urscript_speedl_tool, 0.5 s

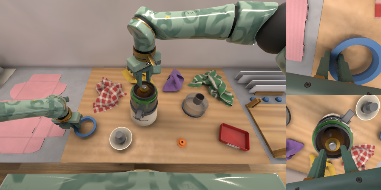R 4 373 335, 0 100 0, -82 0 -58, 31. L -346 628 248, -1 100 0, 100 1 1, 16. Base. Head 0 54. Camera 661, 0 81 58, 100 0 0

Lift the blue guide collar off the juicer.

speedl(in_tool([0.002, -0.005, 0.047, 0.00, 0.00, 0.00]), a=5) # right
rq_move(182) # right
speedl(in_tool([0.001, 0.001, 0.040, 0.00, 0.00, 0.00]), a=5) # left
rq_move(255) # left
set_base([0.000, 0.000, 0.000])
set_head([0.00, 0.00])
